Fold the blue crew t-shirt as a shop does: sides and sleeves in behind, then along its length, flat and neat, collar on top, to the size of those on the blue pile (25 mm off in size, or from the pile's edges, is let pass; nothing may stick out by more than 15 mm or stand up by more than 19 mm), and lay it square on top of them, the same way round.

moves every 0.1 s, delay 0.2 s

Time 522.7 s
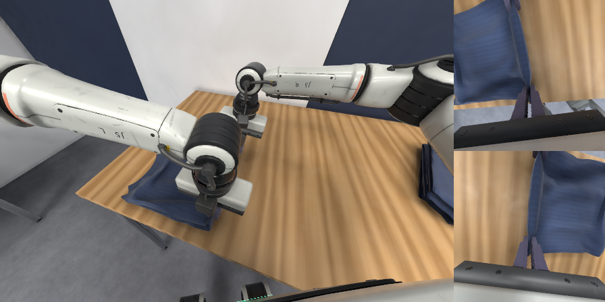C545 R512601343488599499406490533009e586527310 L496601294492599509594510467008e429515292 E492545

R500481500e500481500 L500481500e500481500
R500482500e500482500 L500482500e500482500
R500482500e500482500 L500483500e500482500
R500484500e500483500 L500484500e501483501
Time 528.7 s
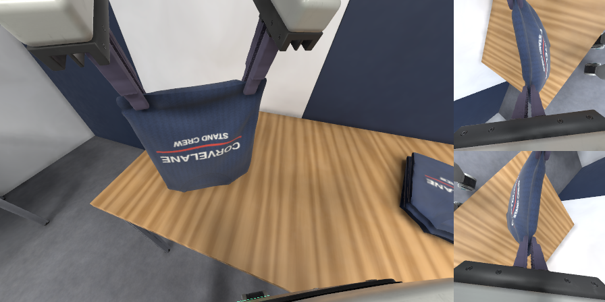C545 R517536331484590540477458587008e598494289 L466535318493591542523542412008e403490262 E492545

R503500491499506500500 L501500501500506500500
R502500492499505500500 L501500501500505500500
R502500492500504500500 L500500501500504500500
R502500493500504500500 L500500500500504500500
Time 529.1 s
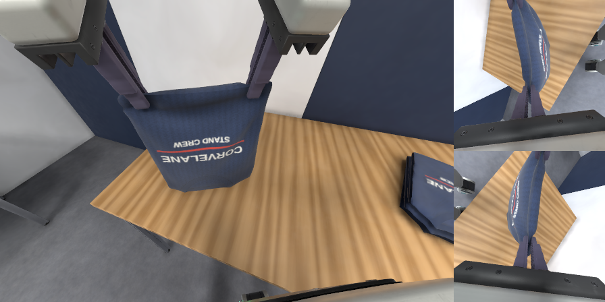C545 R518535327488591540485458590008e598492288 L467535318498591542515542411008e401492262 E492545

R501499496
hold
hold
hold
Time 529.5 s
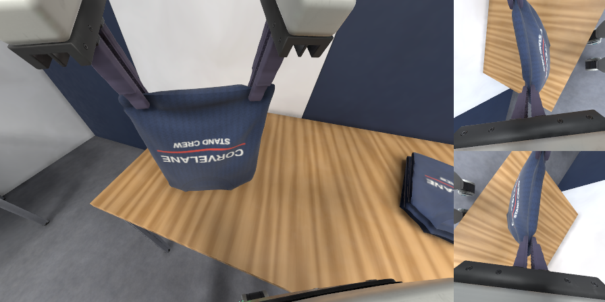C545 R519535325489591541488458590008e598491287 L467535318499591542512542410008e400493262 E492545

hold
hold
hold
hold
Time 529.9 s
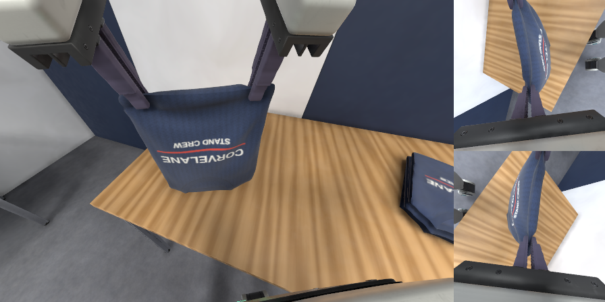C545 R519535325489591541488458590008e598491287 L467535318499591542512542410008e400493262 E492545

hold
hold
hold
hold
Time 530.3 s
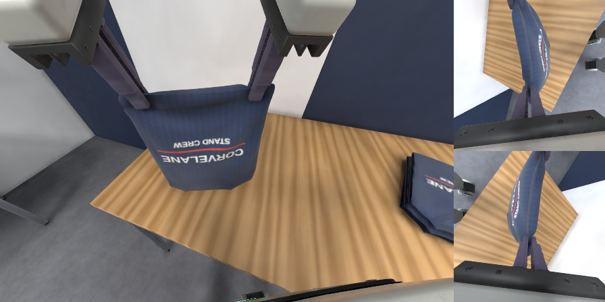C545 R519535325489591541488458590008e598491287 L467535318499591542512542410008e400493262 E492545

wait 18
B500500497
B500500492
B499500486
B499500481
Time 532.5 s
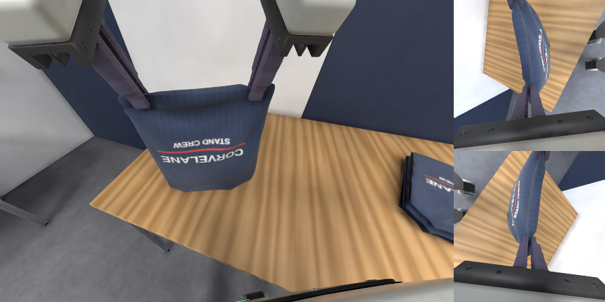C545 R519535325489591541488458590008e598491287 L467535318499591542512542410008e400493262 E492545

B499500476
B498500471
R501500500 B498500466
L501499500 B498500462
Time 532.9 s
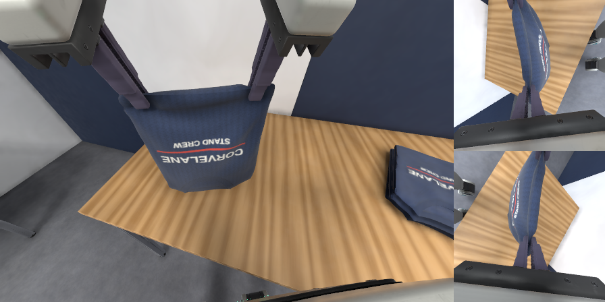C545 R519535325489591541488458590008e598491287 L467535318499591542512542410008e400493262 E492545

B498500458
B497500453
B497500449
B497500445
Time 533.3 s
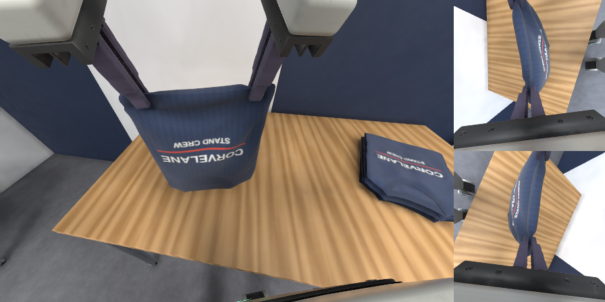C545 R519535325489591541488458590008e599491287 L467535318499591542512542410008e400493262 E492545

B497500441
B496501437
R501500500 L501500500 B496501434
B496500431
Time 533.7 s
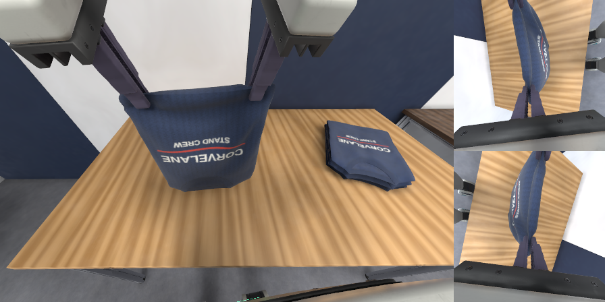C545 R519535325489591541488458590008e598491287 L467535318499591542512542410008e400493262 E492545

B496500428
B496500425
L500499499501501500500 B496500423
B496500422
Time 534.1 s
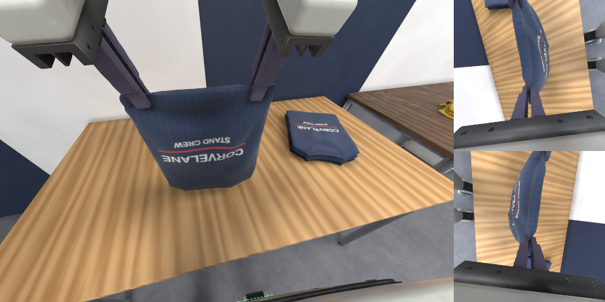C545 R519535325489591541488458590008e599491287 L467535319499591542512542410008e400493263 E492545

B496501420
L500500500 B496501418
B495500417
B495500417
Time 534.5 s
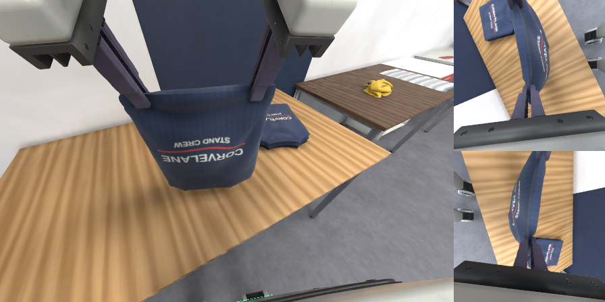C545 R519535325489591541488458590008e599491287 L467535318499590543512543410008e400493262 E492545

B495500416
B496501416
B496501416
B495500417
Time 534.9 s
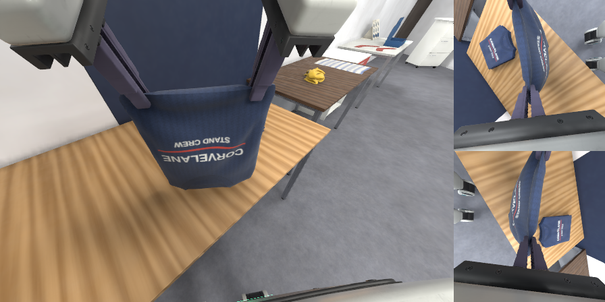C545 R519535325489591541488458590008e599491287 L467535318499590543511543410008e400493263 E492545

B495500417
B496500418
B496500420
B496500422
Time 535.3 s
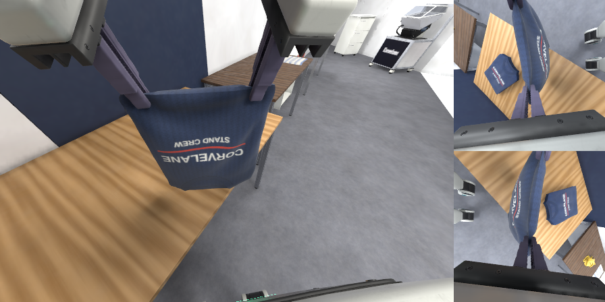C545 R519535325489591541488458590008e598491287 L467535318499590543511543410008e400493263 E492545

B495501424
B496501427
B496500429
B496500432
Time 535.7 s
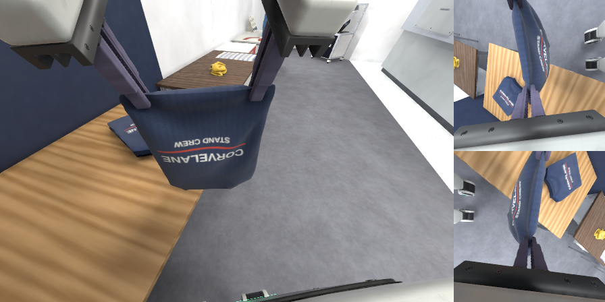C545 R519535325489591541488458590008e599491287 L467535318499590543511543410008e400493263 E492545

B496500435
B497500438
B497500442
B497500446
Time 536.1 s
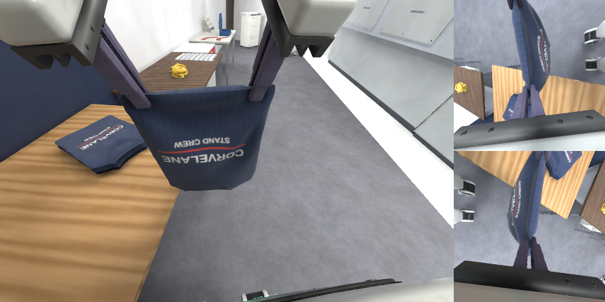C545 R519535325489591541488458590008e599491287 L467535318499590543511543410008e400493263 E492545

B497500450
B498500454
B498501459
L499500500 B498501463
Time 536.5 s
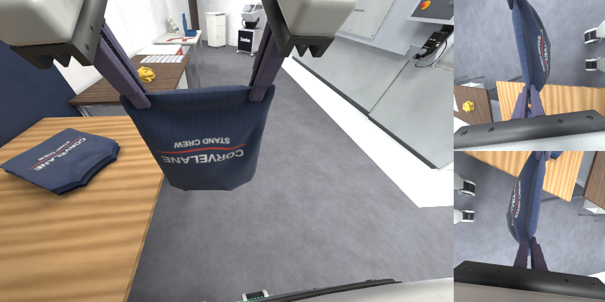C545 R519535325489591541488458590008e599491287 L467535318499590543511543410008e400493263 E492545

B498500468
L499500499500500500500 B498499473
R500500500 L500500500 B499500478
R499500500 B499500482
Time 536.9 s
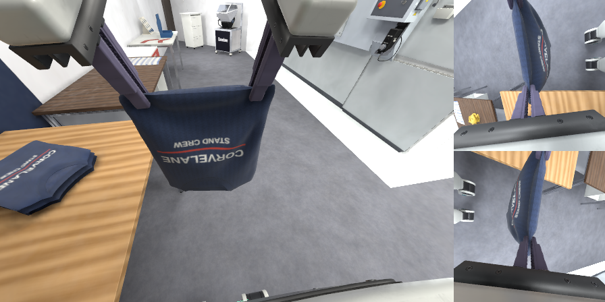C545 R519535325489591541488458590008e599491287 L467535318499590543512543410008e400493262 E492545

L499500500 B499500487
R499499500 B500500493
L500499499500500500500
L499500500 B506500500
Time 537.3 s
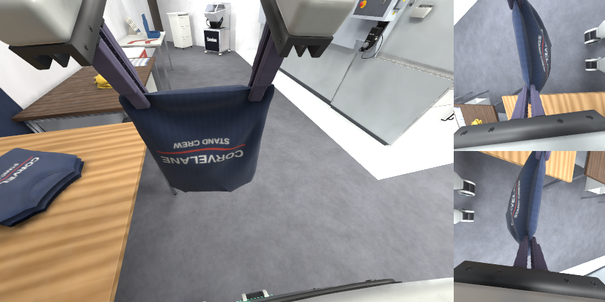C545 R519535325489591541488458590008e598491287 L467535318499590543512543410008e400493263 E492545

R500500500 B514500500
B524500500
B532500500
B540500501
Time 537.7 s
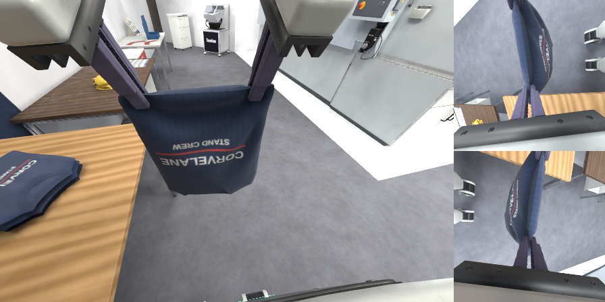C545 R518535325489591541488458590008e598491288 L467535318499590543512543410008e400493263 E492545

B547500501
L500500501 B553500500
B558500500
B562500500
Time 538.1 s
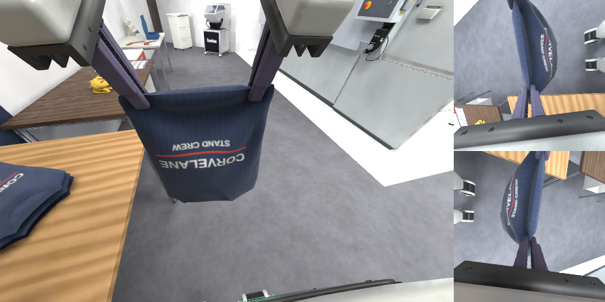C545 R519535325489591541488458590008e598491287 L467535318499590543512543410008e400493262 E492545

B565500501
B567500501
B568500500
B568500500
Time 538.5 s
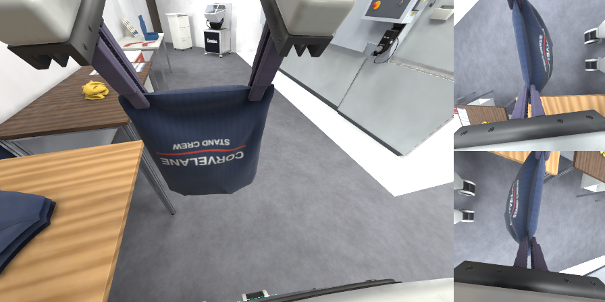C545 R519535325489591541488458590008e598491287 L467535318499590543512543410008e400493262 E492545

B566500501
B563500501
B559500500
B554500500
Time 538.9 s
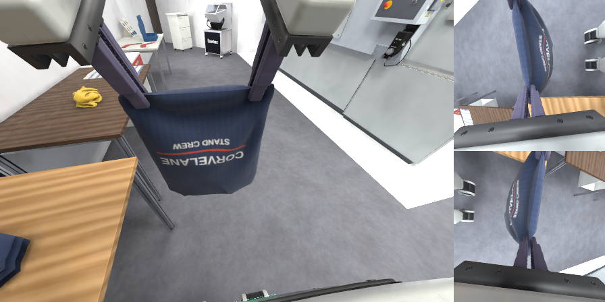C545 R519535325489591541488458590008e598491287 L467535318499590543512542410008e400493262 E492545

B548500500
B542500501
B534500501
B526500500
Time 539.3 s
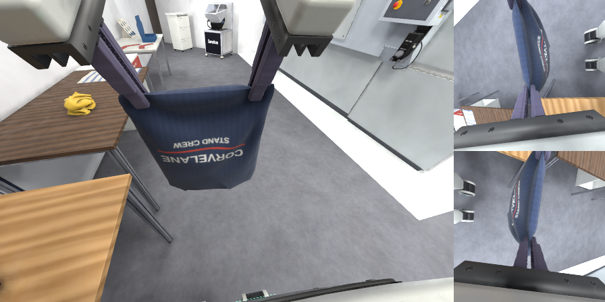C545 R519535325489591541488458590008e598491287 L467535318499591543512542410008e400493262 E492545

B517500500
B509500500
B502500502
B500500507
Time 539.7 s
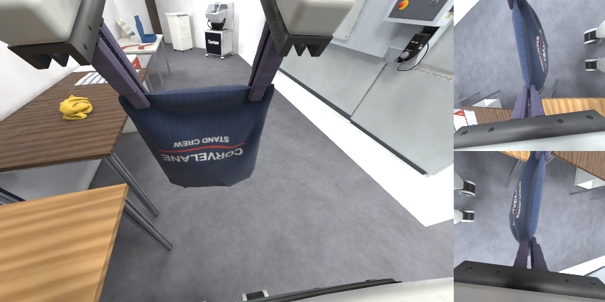C545 R519535325489591540488458590008e598491287 L467535318499591542512542410008e400493262 E492545

B500500515
B501500523
L499500500 B501500531
R499500500 B501500537
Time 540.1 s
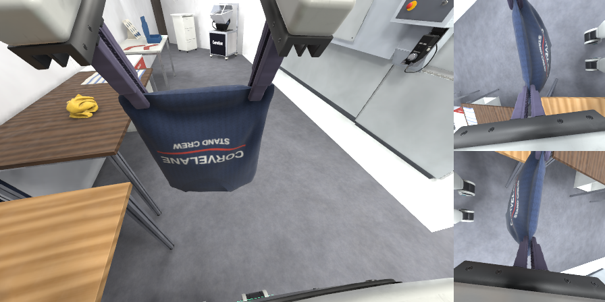C545 R519535325489591541488458590008e598491287 L467535318499590543512542410008e400493262 E492545

B501500544
L499500500 B502500550
B502500556
B502500561
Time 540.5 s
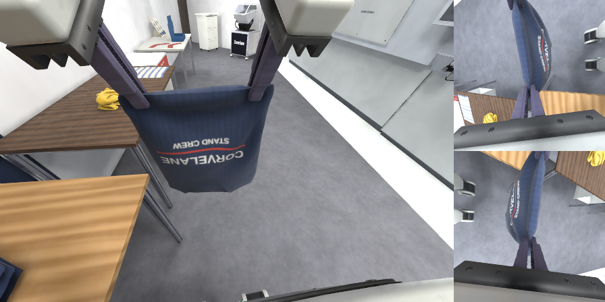C545 R518535325489591541488458590008e598491287 L467535318499590543512543410008e400493262 E492545

B502500566
B502500570
R499500500 L499500500500499500500 B502501574
R499500500501499500500 B502501577
